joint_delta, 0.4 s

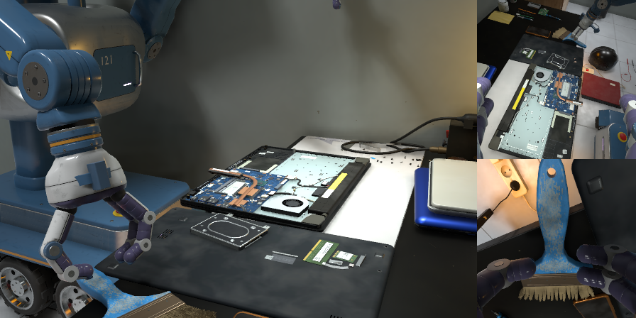R joints 146 50 82 -51 -44 -73, 573 -553 41, 27 -10 -96, 36 93 0, 37, tips 0 -27 130, 12 26 131, -12 26 130. L joints 150 2 66 54 -82 5, 613 52 364, 9 -82 -57, -98 -18 11, 126, tips 0 75 145, 12 -74 147, -12 -74 147. Torso joints 188. Camera 936 -958 349, -40 86 -31, 91 42 -1

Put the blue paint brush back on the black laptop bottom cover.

R457480452582478439499t500500500i500500500m500500500 L499500499500500500500
